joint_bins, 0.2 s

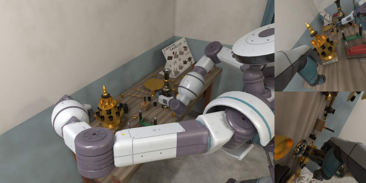R joints 115 23 -130 113 5 -104 49, 727 -142 100, 53 -82 -21, 84 54 0, 70, tips 22 13 153, 30 106 155, 6 101 155. L joints -42 111 54 84 129 -51 -53, 744 499 203, 0 0 -100, -64 76 0, 43, tips 21 -26 153, 30 -89 155, 5 -90 155. Torso joints 461. Base. Camera -140 766 983, 67 -49 -56, -62 -78 -7

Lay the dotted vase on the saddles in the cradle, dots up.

128 128 128 128 128 128 128 135 128 131 128 128 126 128 128 126 128 128 128 128 128 128 128 128 93 128 128 128 128 128 128 128 128 128 128 128 128 128
